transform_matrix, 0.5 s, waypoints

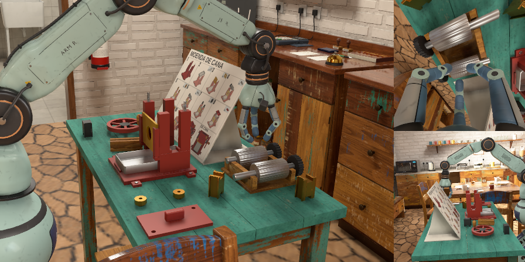R 593 3 117, 9 0 -100, -64 77 -5, 33, tips 0 -25 146, 21 12 147, -21 12 146. Base. Camera -23 -994 540, 38 86 -34, 92 -39 2
matrix: -0.762 -0.642 0.085 0.593 -0.644 0.765 0.003 0.003 -0.067 -0.052 -0.996 0.117; gripper: 0.033; thumb: 0.000 -0.025 0.146; index: 0.021 0.012 0.147; middle: -0.021 0.012 0.146
base: 0.000 0.000 0.000

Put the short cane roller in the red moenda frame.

matrix: -0.478 -0.874 0.089 0.601 -0.877 0.480 0.002 0.005 -0.044 -0.077 -0.996 0.098; index: 0.020 0.012 0.147
